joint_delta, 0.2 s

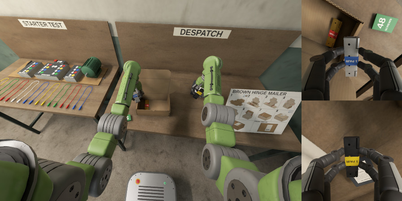R joints 11 35 42 26 40 -123 -16, 662 -316 941, 5 -5 -100, 68 73 0, 25, tips 18 -20 146, 18 22 146, -18 21 146, -18 -20 146. L joints -8 18 52 39 46 -133 -8, 617 136 932, 6 4 -100, -44 90 1, 25, tips 18 20 146, 18 -21 146, -18 -21 146, -18 20 146. Torso joints 721. Base. Camera 112 3 1560, 60 3 -80, 5 -100 0

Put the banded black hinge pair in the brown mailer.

R500496504502502498501486t500523490i500466482m500468484r500531485 L447511489499503507446485t500477490i500533484m500532484r500469485 B500500500
